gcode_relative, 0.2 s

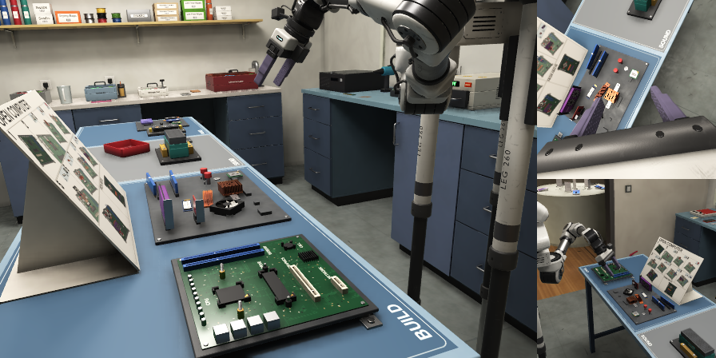R 568 -151 266, 46 -35 -81, -71 -69 -11, 77. Base. Camera 805 848 335, -21 -93 -30, -97 23 -5

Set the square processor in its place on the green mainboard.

G91 G1 X20.5 Y-18.6 Z-45.7 A-1.2 B0.8 C11.1 S54.3
